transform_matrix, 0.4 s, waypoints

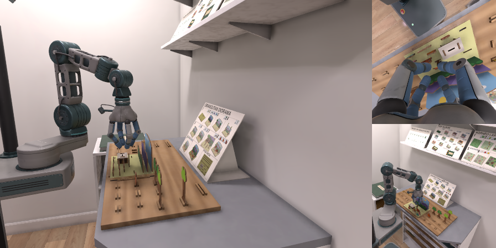R 375 -87 134, 1 0 -100, 99 14 1, 27, tips 0 -22 158, 25 0 158, 0 25 158, -24 0 158. Base. Camera 200 -1030 410, 42 88 -20, 90 -43 1
matrix: -0.136 0.991 0.006 0.375 0.991 0.136 0.004 -0.087 0.003 0.007 -1.000 0.134; gripper: 0.027; thumb: 0.000 -0.022 0.158; index: 0.025 0.000 0.158; middle: 0.000 0.025 0.158; ring: -0.024 0.000 0.158
base: 0.000 0.000 0.000

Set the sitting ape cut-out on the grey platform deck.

matrix: 0.156 0.988 0.007 0.377 0.988 -0.156 0.004 -0.130 0.005 0.006 -1.000 0.135; gripper: 0.013; thumb: 0.000 -0.017 0.156; index: 0.019 0.000 0.156; middle: 0.000 0.018 0.156; ring: -0.018 0.000 0.156
